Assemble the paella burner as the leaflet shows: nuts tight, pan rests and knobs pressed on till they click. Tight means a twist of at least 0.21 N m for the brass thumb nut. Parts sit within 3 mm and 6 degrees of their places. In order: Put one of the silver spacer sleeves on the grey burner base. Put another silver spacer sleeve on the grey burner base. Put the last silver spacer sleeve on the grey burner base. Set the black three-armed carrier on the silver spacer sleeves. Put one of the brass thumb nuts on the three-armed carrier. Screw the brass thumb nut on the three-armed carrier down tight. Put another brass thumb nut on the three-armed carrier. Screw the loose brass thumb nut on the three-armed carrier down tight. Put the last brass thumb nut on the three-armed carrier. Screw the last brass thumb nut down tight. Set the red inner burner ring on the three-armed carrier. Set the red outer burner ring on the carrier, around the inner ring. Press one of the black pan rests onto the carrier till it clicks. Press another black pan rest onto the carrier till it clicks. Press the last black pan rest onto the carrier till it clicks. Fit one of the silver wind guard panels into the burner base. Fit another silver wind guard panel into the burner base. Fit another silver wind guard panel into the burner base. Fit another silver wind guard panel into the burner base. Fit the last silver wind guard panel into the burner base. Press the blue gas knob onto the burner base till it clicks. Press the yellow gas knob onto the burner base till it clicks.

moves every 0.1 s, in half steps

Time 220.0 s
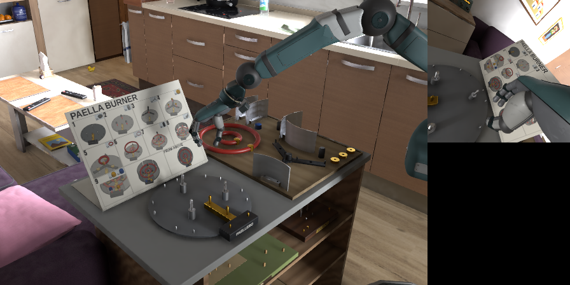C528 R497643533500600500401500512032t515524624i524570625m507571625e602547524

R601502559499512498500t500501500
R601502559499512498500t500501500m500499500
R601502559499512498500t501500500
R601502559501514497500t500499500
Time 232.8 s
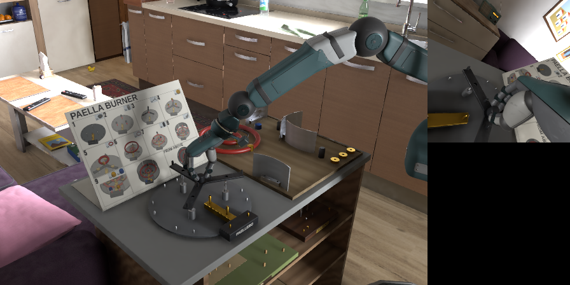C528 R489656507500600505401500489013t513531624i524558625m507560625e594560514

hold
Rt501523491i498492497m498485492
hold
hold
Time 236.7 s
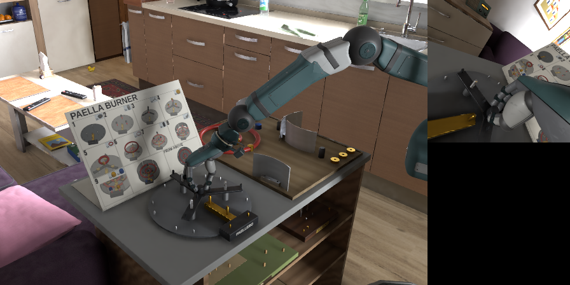C528 R488666507499600496400499502014t515530624i524558625m507559624e591566514

hold
hold
R500498500
hold
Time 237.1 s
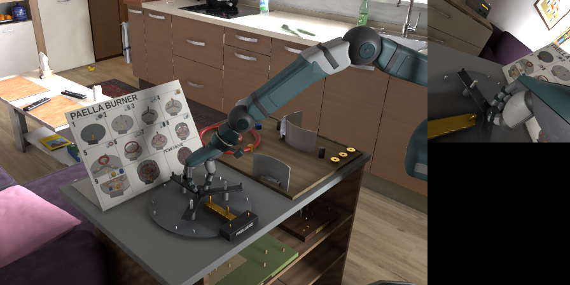C528 R488666507499600496400499502013t515530624i524558625m508559624e591566514

R500500500t502518494i499495498m498489495
R503504501t501505499i500499500m499497499
R503504501499500498500t500499500i500501500m500501500
R503504501t500496500i500503500m501503500
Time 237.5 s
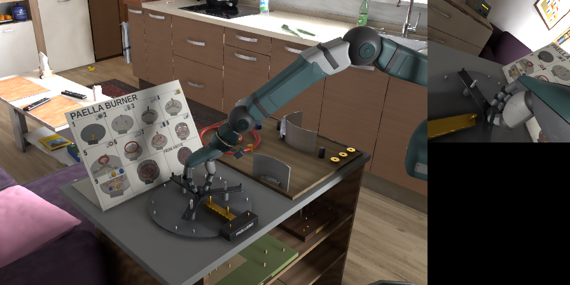C528 R488667507499600496400499502016t515529624i524560626m507560625e591566514

Rt500495500i500506500m501505500
Rt500491500i500513499m500511500
Rt500494500i500511499
Ri500505500m499505500
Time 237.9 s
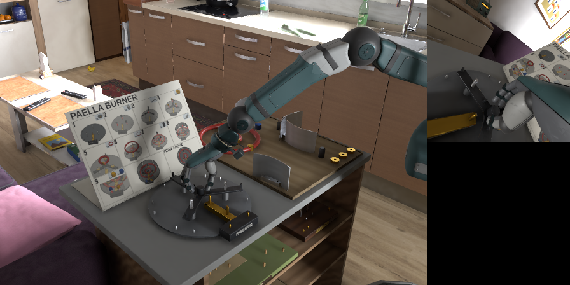C528 R488667507500600496400500502028t515526624i524569625m507568625e591566514

Rt500495501
hold
Rt501494501
Rt501494501
Rt501493501
hold
Rt500493501
R503494501t500492501
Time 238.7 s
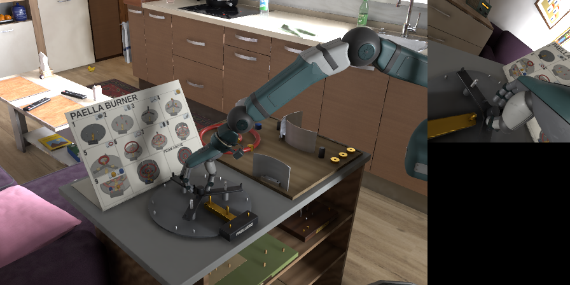C528 R488667507500600496400500502032t515524624i524571625m507571625e591566514

R503472501
R504444500
R504420500t500497501
R512410504t500503500
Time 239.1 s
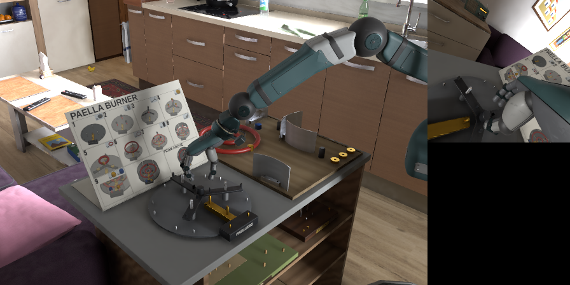C528 R489655507499600496400500502039t515517625i524571625m507571625e594560514

R539416512500502500500t500505499
R571432521500504500500
R593462528499504498500
R603486532499506498500
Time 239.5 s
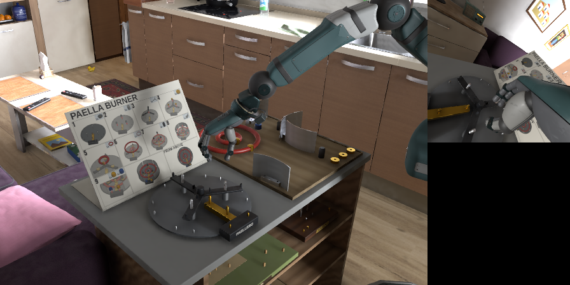C528 R504643511499600496400499505034t516522624i524571625m507571625e605544516

R608500534499506498500
R610500533499506498500
R610500533501506497500
R608502534501506497500
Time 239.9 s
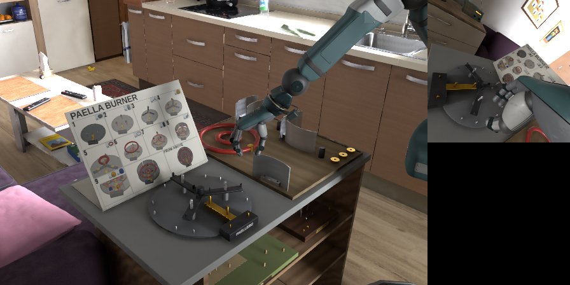C528 R527643518499600496400499509034t515522624i524571625m507571625e618531518

R610502533499508498500
R610502533499508498500
R603500532499508498500
R594502529501508497500
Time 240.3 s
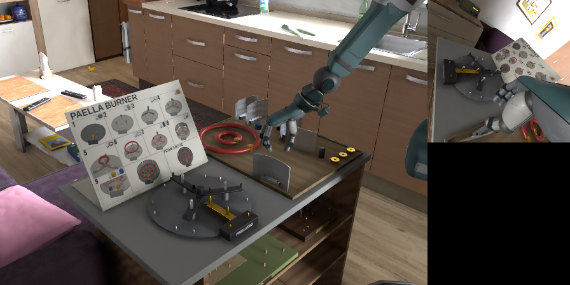C528 R548643524498600496401499515034t515522624i524571625m507571625e632523520

R584502527499508498500
R567500523499508498500
R538500515
R514502507
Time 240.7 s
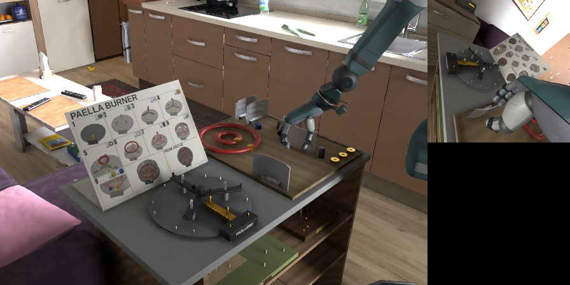C528 R560643528499600496402499519034t515522624i524571625m507571625e640520521

hold
hold
hold
hold
B500500502
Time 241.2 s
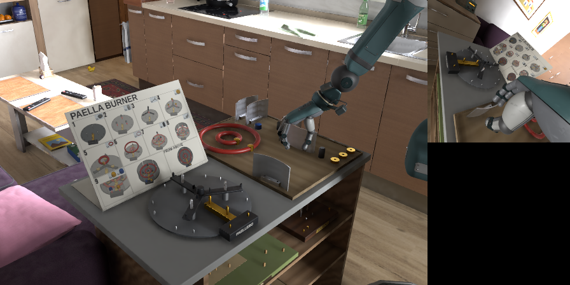C528 R560643528499600496402500519034t515522624i524571625m507571625e640520521

B500500507
B500500515
B500500524
B500500531
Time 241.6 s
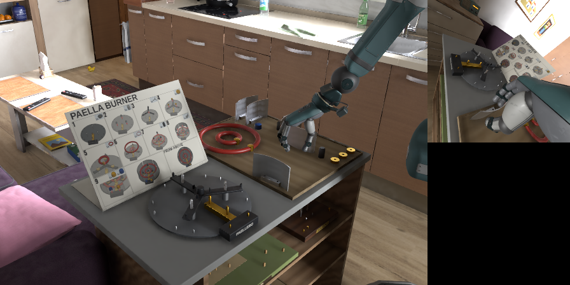C528 R559643523499600496401500516034t515522624i524571625m507571625e640520519

R501500497 B500500539
B500500545
B500500552
B500500558
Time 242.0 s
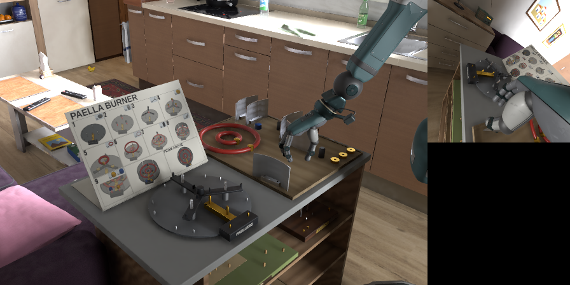C528 R558644507500600496400500503034t515522624i524571625m507571625e639520514

B500500564
B500500569
B500500573
B500500577
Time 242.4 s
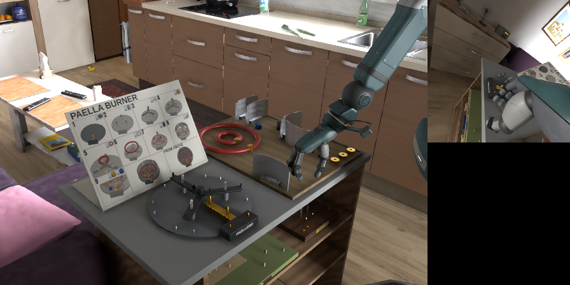C528 R561644483501600496401500483034t515522624i524571625m507571625e639520505

B500500581
R500498498 B500500584
B500500585
B500500586
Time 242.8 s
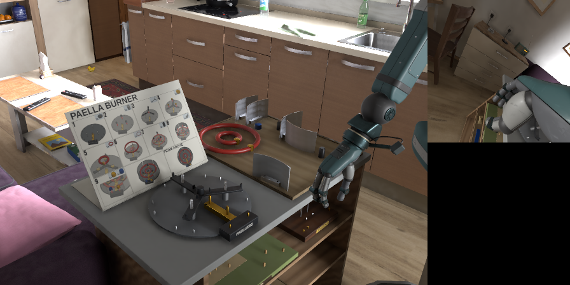C528 R570643455502600496408500460034t515522624i524571625m507571625e641520495

B500500587
B500500588
B500500587
B500500585
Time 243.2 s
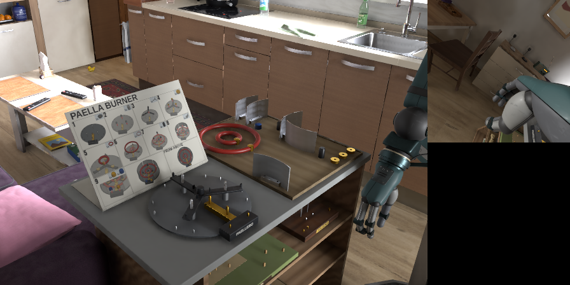C528 R585643432503600497419500441034t515522624i524571625m507571625e645520485

B500500583
B500500581
B500500576
B500500572
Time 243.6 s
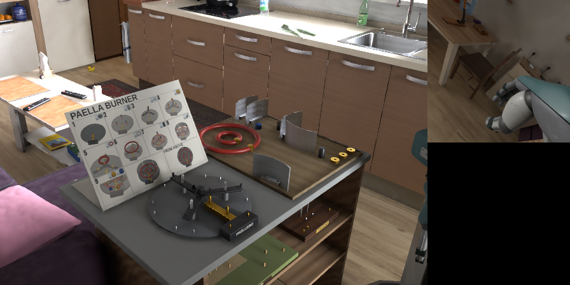C528 R608643409503600497438500422034t515522624i524571625m507571625e651520477

B500500567
B500500563
R500500500 B500500556
R498500501 B500500549
